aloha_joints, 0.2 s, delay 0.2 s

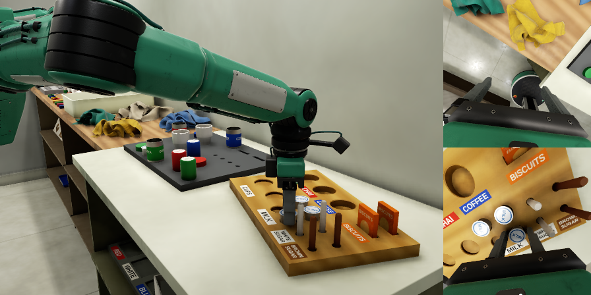R joints 70 103 -89 95 -87 71 -129, 351 -714 42, 0 0 -100, -86 -51 0, 43. L joints 105 58 -92 113 102 -97 56, 517 287 241, 0 0 -100, 0 -100 0, 110. Torso joints 584. Base. Camera -272 -1045 378, 75 60 -28, 62 -79 -2
[1.835, 1.015, -1.607, 1.974, 1.774, -1.688, 0.969, 1.00, 1.226, 1.800, -1.554, 1.665, -1.520, 1.241, -2.249, 0.39, 0.584, 0.000, 0.000, 0.000]

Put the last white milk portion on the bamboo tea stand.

[1.835, 1.015, -1.607, 1.975, 1.774, -1.688, 0.969, 1.00, 1.231, 1.811, -1.530, 1.676, -1.519, 1.270, -2.248, 0.45, 0.584, 0.000, 0.000, 0.000]
